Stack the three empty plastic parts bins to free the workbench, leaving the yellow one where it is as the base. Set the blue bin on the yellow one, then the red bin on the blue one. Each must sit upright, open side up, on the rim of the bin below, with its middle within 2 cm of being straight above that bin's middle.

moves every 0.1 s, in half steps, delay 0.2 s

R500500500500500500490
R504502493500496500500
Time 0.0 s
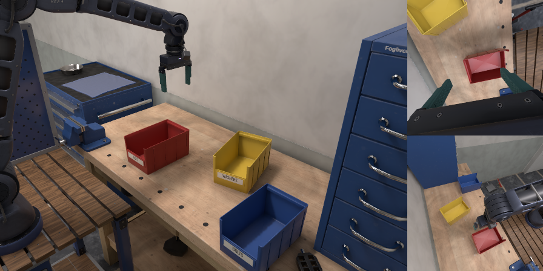C528 R475606550500600500430500429110e377518478

R512506481500490500480
R525512454500480500500
R541520426500468500486
R554528404500458500500
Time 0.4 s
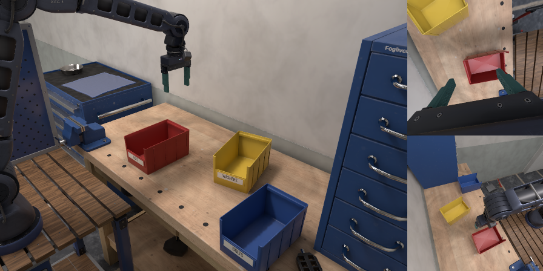C528 R476607548500600500432500427090e377518478

R560532390498452500490
R563534385498450500500
R565534382498448500490
R567534382500448500500
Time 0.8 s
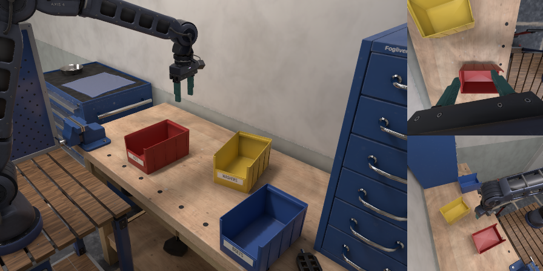C528 R485611533500600500451500413070e380518474

R565534382500448500490
R565534382498448500500
R565534384498448500500
R567534384498448500500
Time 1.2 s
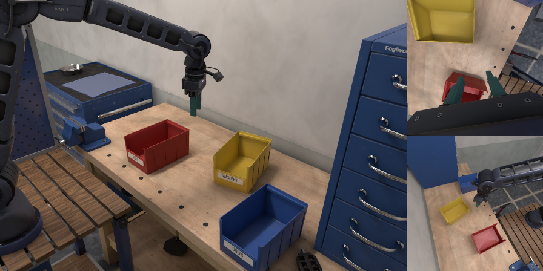C528 R496617513500600500480500402050e385519469

R567534382500448500500
R565536382500448498500e545516476
R565534384500448498500
R565534384498448499500
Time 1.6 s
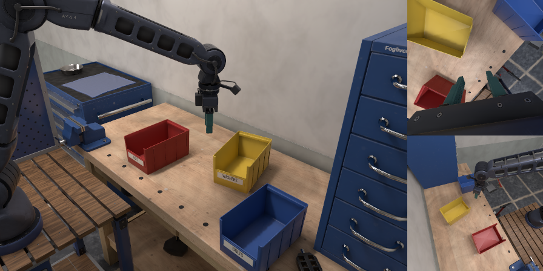C528 R507623493500600499510499400050e393521465

R565536382498448499500
R565538384498450499500
R564544387500450498500
R561556391500452500500
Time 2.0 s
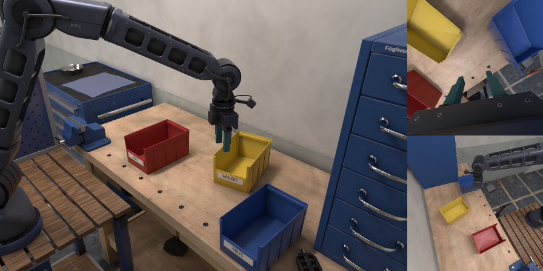C528 R518629473501600498539498408050e401524460

R558568396500454500500
R550580413498462500500
R537588435500470498500
R523580459500482498500
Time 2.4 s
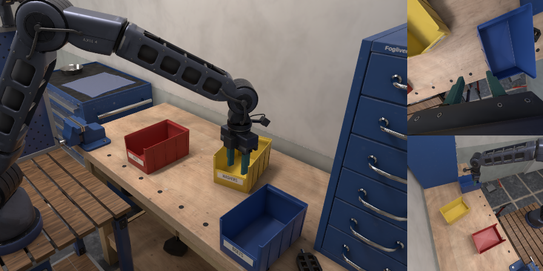C528 R528638455501600499563498422050e411530452

R512562476500490498500
R506538490
hold
hold
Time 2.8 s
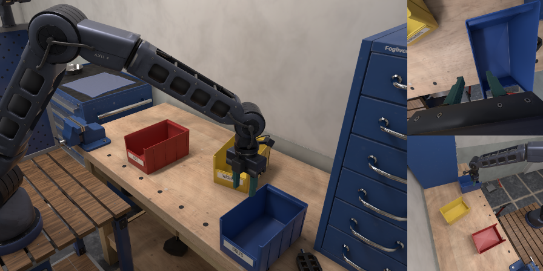C528 R533651448502600498571498430050e419535447

hold
R500502500
R502514500
R505530497
R507552494
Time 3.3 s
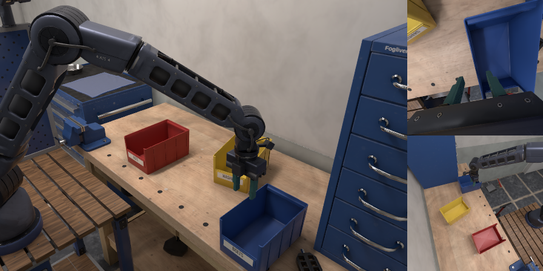C528 R533653448502600498571497430050e420536447

R507568494
R505570497
R504562499500500500460
R502546500500500500460
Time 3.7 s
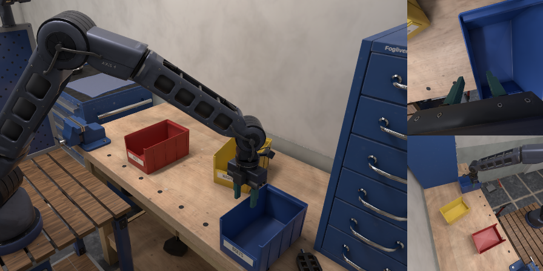C528 R534661447502600498571497430050e424538446

R502530500500500500460
R500516500500500500460
R500506500500500500475
hold
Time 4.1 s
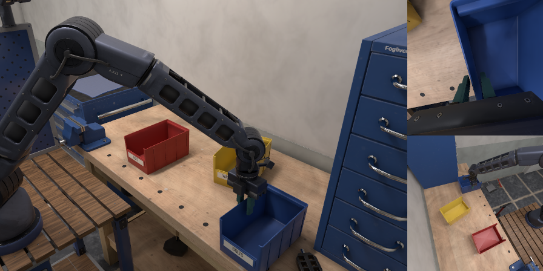C528 R534669447502600498571497430014e428542446

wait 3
R500486500
R500466500e486488510
R500428500
R500396502
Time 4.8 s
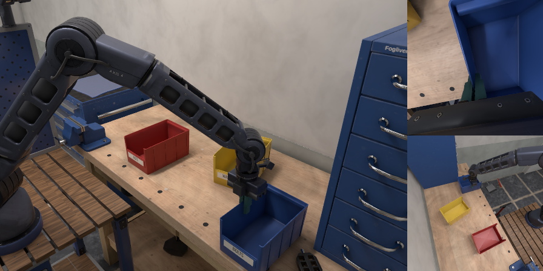C528 R534669447501600499571498430003e428542446

R501372510
R498364523
R497368544499496496500
R494380566500494498500
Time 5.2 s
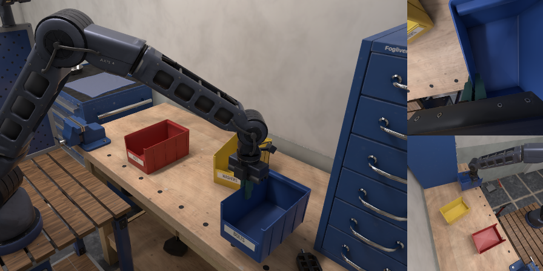C528 R534652448501600499571498430003e423537447

R492400589500490498500
R489420610498490499500
R488442623498488499500
R487460633500488498500
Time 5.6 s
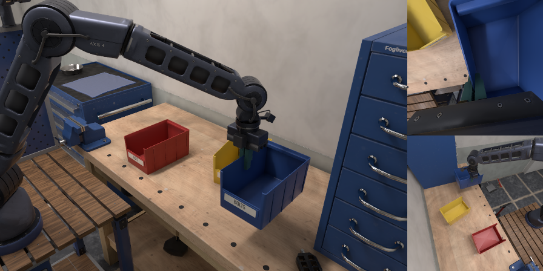C528 R533633459502600499574498433003e415532450

R487478635500486498500
R486486638500486498500
R488494639500486498500
R488496637500488500500
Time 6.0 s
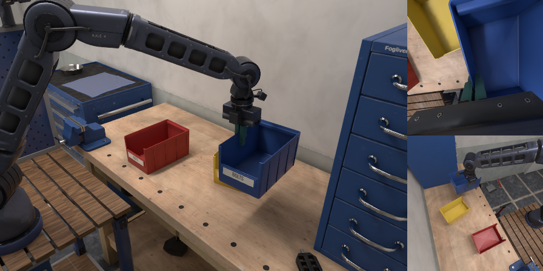C528 R531627481502600498578497438003e412531457

R488498639500486500500e510512553
R488500639500486498500
R488504639500486498500
R488508637500488498500
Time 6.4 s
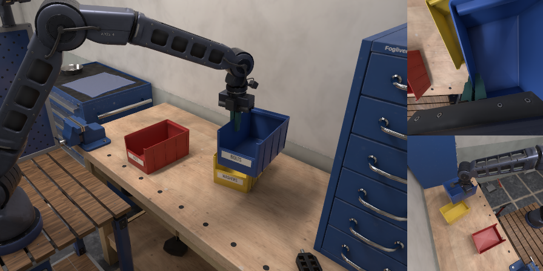C528 R529626505502600499583498444003e414532464

R489516627500488498500
R490522608500490498500
R493526576
R495524547500496498500
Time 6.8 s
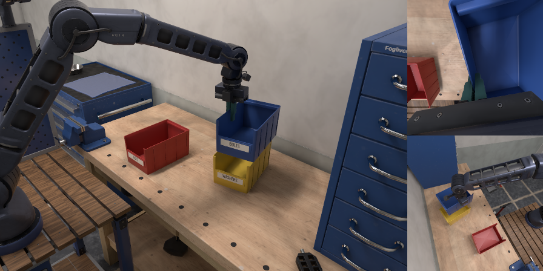C528 R527628527502600498587497451003e417535473

R499518519
hold
hold
R500498500
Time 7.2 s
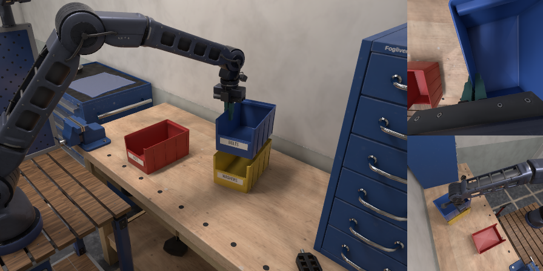C528 R526632535502600499588497453003e419538478

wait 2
R500508500
R500518500
R500526502
R500524502
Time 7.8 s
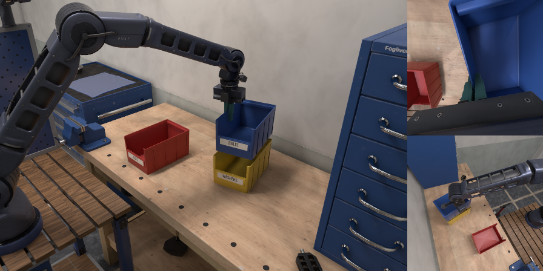C528 R526633535503600499588497453003e419538478

R500518502
R500514500500500500540
R500508500500500500540
R500502500500500500540
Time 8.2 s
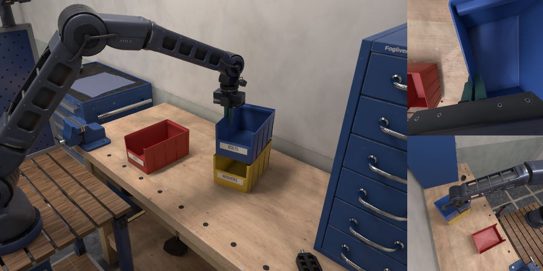C528 R526638535502600499588497453003e421539478

R500500500500500498540
R500500500500500500531
hold
R500500500500500500500
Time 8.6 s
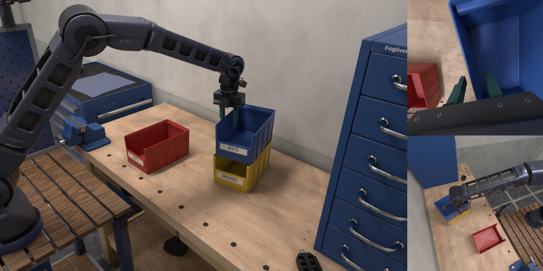C528 R526638535503600499588497453046e421539478

hold
hold
hold
R500486500
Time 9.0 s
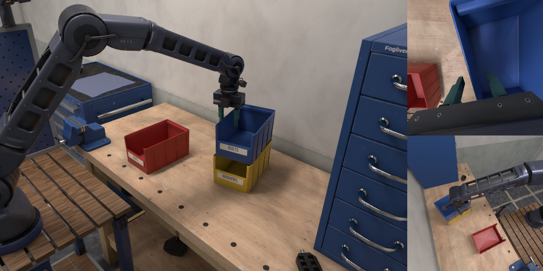C528 R526638535503600499588497453050e421539478

R500468500
R500434500
R494410500
R473398501500504500500
R445408504500508502500
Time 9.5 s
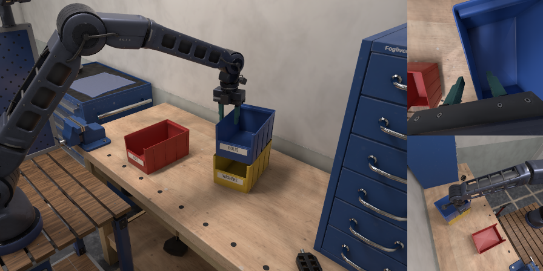C528 R526634535503600499588497453050e420538478

R415446507500512502500
R393490511501514504500
R381526512501516504500
R379544510503516503500
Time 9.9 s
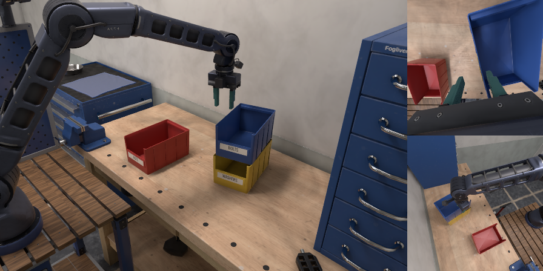C528 R519619536502600499587498450050e411532476

R379550510503516503500
R379554510503516503500
R381558512501516504500
R385562511500516502500e440476501
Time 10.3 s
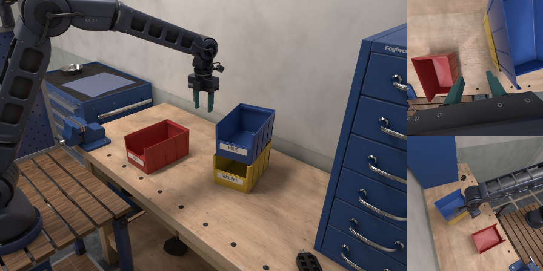C528 R499624538501600500582500442050e399525474

R391570509500516502500e450482505
R399576509502514501500
R417582507503512503500
R435580504
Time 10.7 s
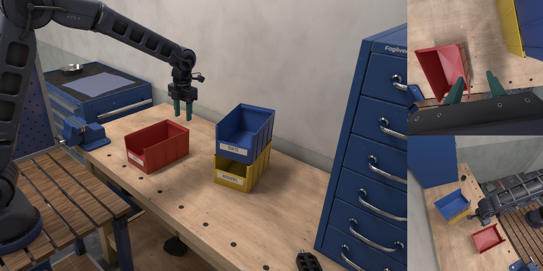C528 R479635540500600501576501435050e389521473

R459568502500506502500
R478548502
R492528502
hold
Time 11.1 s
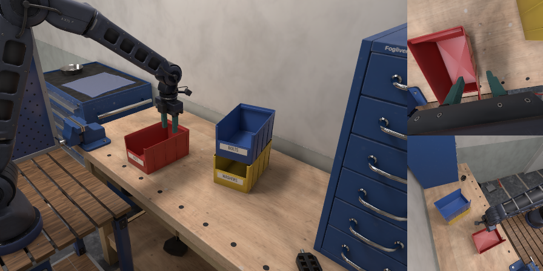C528 R467648541498600502572503431050e386520474

hold
hold
R500514500
R500530500
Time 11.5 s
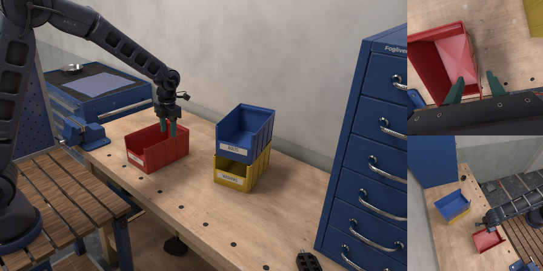C528 R466652541498600502571503430050e388521475

R498554500
R499570502
R498574500
R498564500500500500460
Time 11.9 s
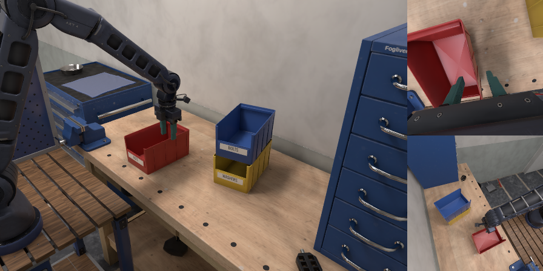C528 R466656541498600502571503430050e390522476

R500546500500500500460
R500530500500500500460
R500516500
R498508500500500500462
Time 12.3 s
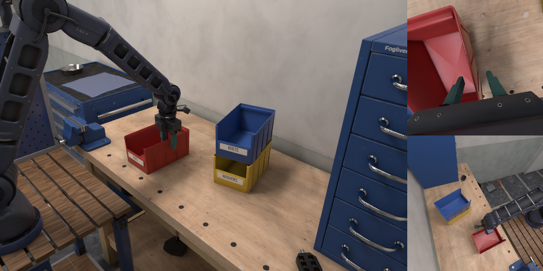C528 R466667541498600502571503430050e396525479

hold
R500500500
R500500500
hold
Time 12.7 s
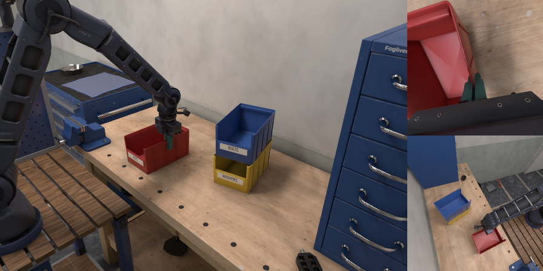C528 R466669541498600502571502430003e397525480

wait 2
R500486500
R500466500
R500430500
R500398500502500501500
R500372500
R502362501
